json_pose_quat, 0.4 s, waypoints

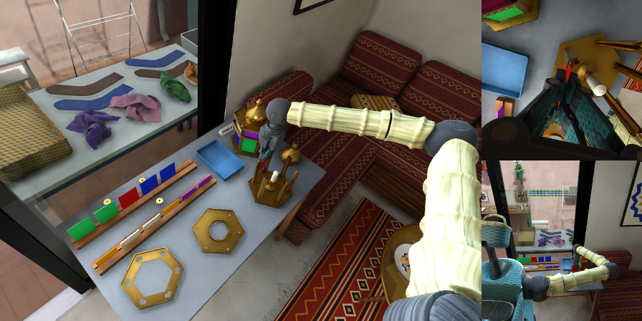R 667 -507 164, -1 0 -100, -99 -12 1, 2. Base. Camera 278 83 948, 42 -48 -77, -63 -76 13
{"arm": {"position": [0.667, -0.507, 0.164], "rotation": [0.003, 0.747, -0.665, -0.001], "gripper": 0.002}, "base": [0.000, 0.000, 0.000]}

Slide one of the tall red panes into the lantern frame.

{"arm": {"position": [0.667, -0.507, 0.118], "rotation": [0.001, 0.747, -0.664, 0.000], "gripper": 0.000}}
